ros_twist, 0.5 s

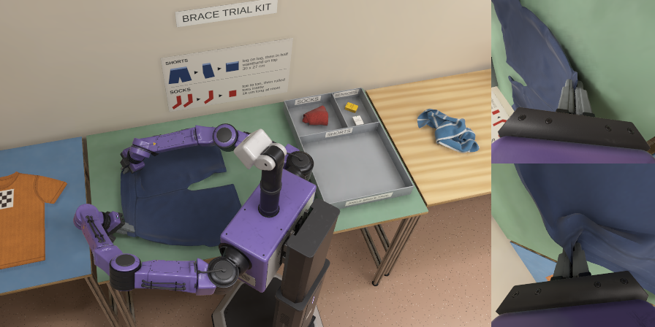R 738 -22 46, 47 13 -87, -85 34 -41, 8. L 535 192 51, -36 -48 -80, 48 64 -60, 7. Base. Camera -343 785 1770, 32 -51 -80, -84 -54 1

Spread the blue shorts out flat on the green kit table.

right_twist: {linear: {x: 0.005, y: 0.007, z: -0.014}, angular: {x: 0.04, y: -0.01, z: -0.03}}
right_gripper: {position: 0.009}
left_twist: {linear: {x: 0.007, y: 0.008, z: -0.017}, angular: {x: 0.01, y: -0.01, z: 0.00}}
left_gripper: {position: 0.004}
cmd_vel: {linear: {x: 0.000, y: 0.000}, angular: {z: 0.000}}
